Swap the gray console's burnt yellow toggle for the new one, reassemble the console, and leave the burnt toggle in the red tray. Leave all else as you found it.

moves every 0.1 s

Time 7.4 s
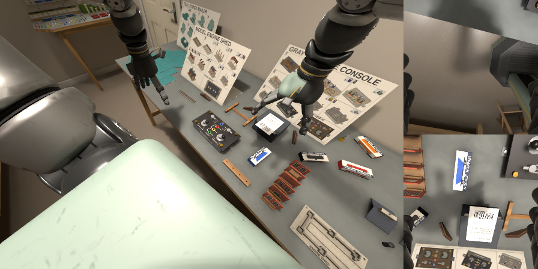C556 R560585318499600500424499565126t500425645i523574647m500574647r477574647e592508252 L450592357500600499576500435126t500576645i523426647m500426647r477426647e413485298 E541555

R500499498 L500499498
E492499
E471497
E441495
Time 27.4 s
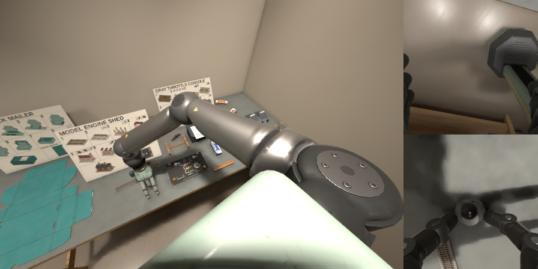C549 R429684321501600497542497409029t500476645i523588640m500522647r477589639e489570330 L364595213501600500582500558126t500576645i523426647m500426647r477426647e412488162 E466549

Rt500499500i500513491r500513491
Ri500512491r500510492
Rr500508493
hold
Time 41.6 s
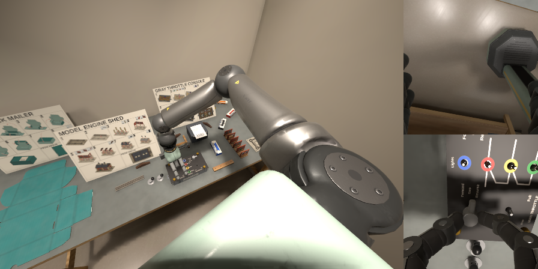C549 R461670339499600501554501416011t500485644i523588641m500513646r477588641e522558349 L363594213501600500582500558126t500576645i523426647m500426647r477426647e412488162 E466549

R483487476499503499500e479494495
R473494465499504500500e468499490
R469498460499504500500
R468499458499505499500
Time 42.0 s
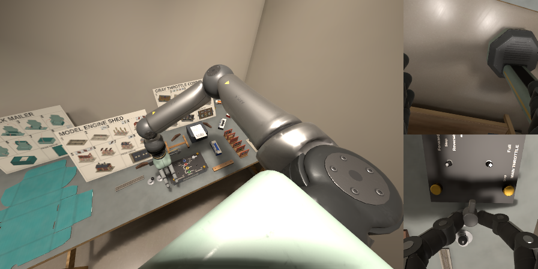C549 R453667328500600499551499414011t500485644i523587641m500513646r477587641e511558345 L363595213501600500582500558126t500576645i523426647m500426647r477426647e412488162 E466549

R468500459499505500500
R471504460499505500500
R478514469500504500500
R484524477
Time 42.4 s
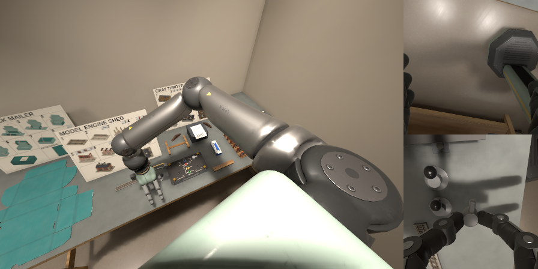C549 R439670310501600498543498410011t500485644i523587641m500513646r477587641e496563337 L364595213501600500582500558126t500576645i523426647m500426647r477426647e412488162 E466549

R492527488500501501500
R498524495
R501514499
hold
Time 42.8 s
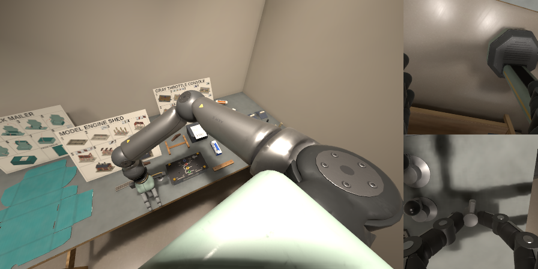C549 R436680306501600498543498410011t500485644i523587641m500513646r477587641e493571333 L364595213501600500582500558126t500576645i523426647m500426647r477426647e412488162 E466549

hold
hold
hold
R501503500
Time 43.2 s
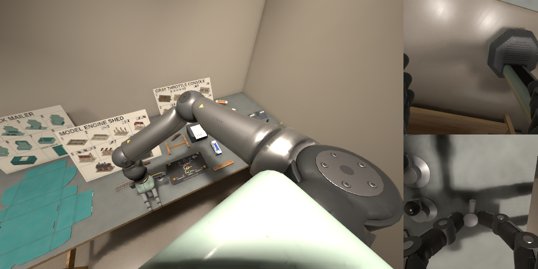C549 R436680306501600498543498410011t500485644i523587641m500513646r477587641e493571333 L363595213501600500582500558126t500576645i523426647m500426647r477426647e412488162 E466549

R501508501
R502509500
R502507500t500516493m500474487
Rt500506498m500491497
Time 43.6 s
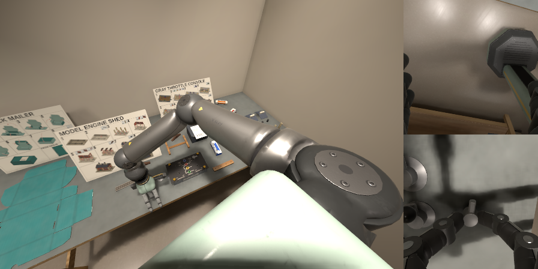C549 R436684307501600498543498410011t500485644i523587641m500513646r477587641e492573333 L364595213501600500582500558126t500576645i523426647m500426647r477426647e412488162 E466549

Rt500499500m500500501
Rm500501500
Rt500499500
Rt500499500m500500499
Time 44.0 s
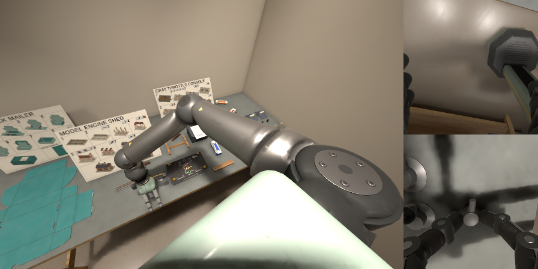C549 R436684307501600498543498410015t500483644i523587641m500516647r477587641e492573333 L364595213501600500582500558126t500576645i523426647m500426647r477426647e412488162 E466549

Rt500497500m500502499
Rt500492500i500505496m500507499r500505497
Rt500491500i500508494m500508499r500508494
Rt500494500i500509494m500506500r500511492
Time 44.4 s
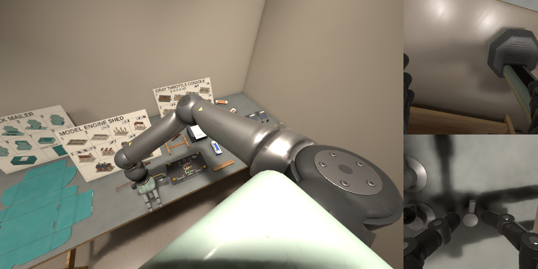C549 R436684307501600498543498410026t500477644i523590639m500520646r477590639e492573333 L364595213501600500582500558126t500576645i523426647m500426647r477426647e412488162 E466549

Rt500498500i500511491r500510492
Ri500509493r500508493
Rr500505496
Ri500504497
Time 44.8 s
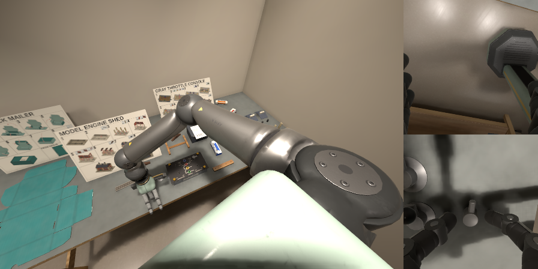C549 R436684307501600498543498410031t500475644i523601630m500523646r477598633e492573333 L364595213501600500582500558126t500576645i523426647m500426647r477426647e412488162 E466549

Rr500503498
Rr500504496
Rr500503498
hold
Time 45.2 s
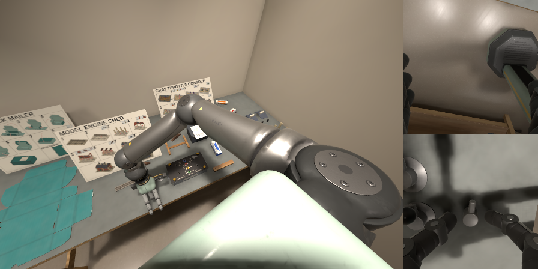C549 R436684307501600498543498410031t500475644i523603629m500523646r477603629e492573333 L364595213501600500582500558126t500576645i523426647m500426647r477426647e412488162 E466549

hold
R502500499
hold
R502499500
hold
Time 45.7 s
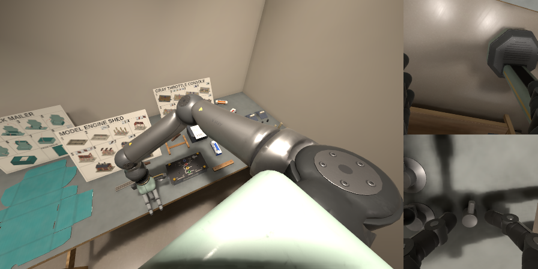C549 R436684307501600498543498410031t500475644i523603629m500523646r477602630e492573333 L364595213501600500582500558126t500576645i523426647m500426647r477426647e412488162 E466549

hold
hold
R501485499
R502471500e501480505
R508464506500501500500e508473510
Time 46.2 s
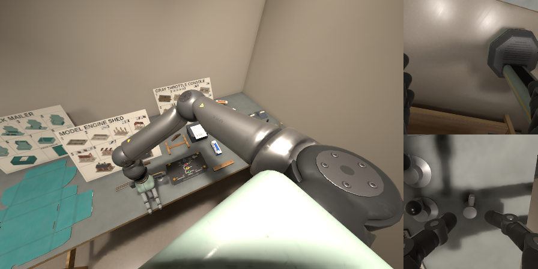C549 R436680307501600498543498410031t500475644i523602629m500523646r477602630e493569334 L364595213501600500582500558126t500576645i523426647m500426647r477426647e412488162 E466549

R516464512
R527475522500502500500
R536488530500503500500
R541496534500503500500
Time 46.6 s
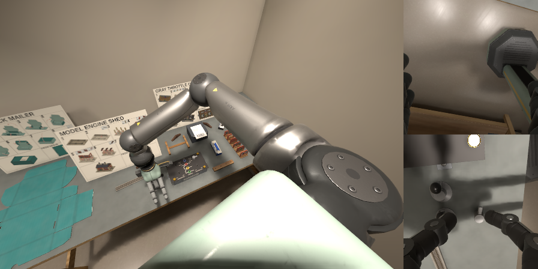C549 R447667316500600499540499408031t500475644i523602629m500523646r477602630e505560343 L364595213501600500582499558126t500576645i523426647m500426647r477426647e412488162 E466549

R542499535500503499500
R542500535500504499500
R541500534500503500500
R541500533501503500500e541494511
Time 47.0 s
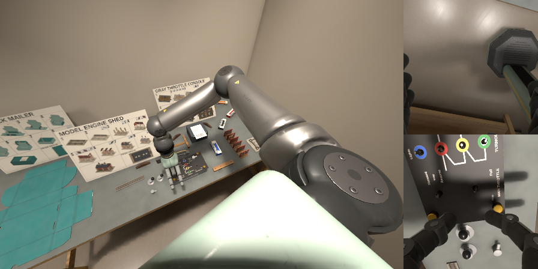C549 R464667331500600499535498407031t500475644i523602629m500523646r477602630e524559350 L363595213501600500582500558126t500576645i523426647m500426647r477426647e412488162 E466549

R542500535501503500500e541492508
R542500534500503500500
R540499533500503500500
R533500527501502500500
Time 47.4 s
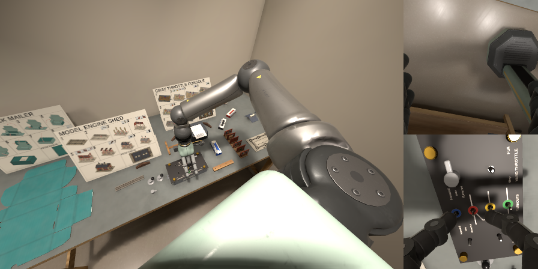C549 R481667346500600499531499405031t500475644i523602629m500523646r477602630e542556353 L363594213501600500582500558126t500576645i523426647m500426647r477426647e412488162 E466549

R525500520501502500500
R513499510
R504499503
hold
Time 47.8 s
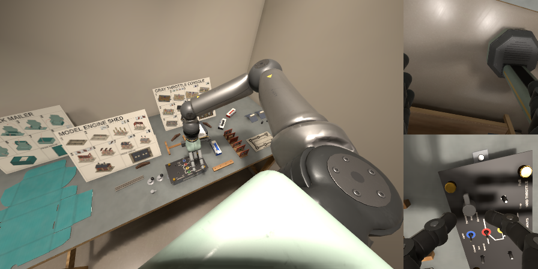C549 R487667352500600500529500404031t500475644i523602629m500523646r477602630e549556353 L363594213501600500582500558126t500576645i523426647m500426647r477426647e412488162 E466549

hold
R501499499
hold
R500503499
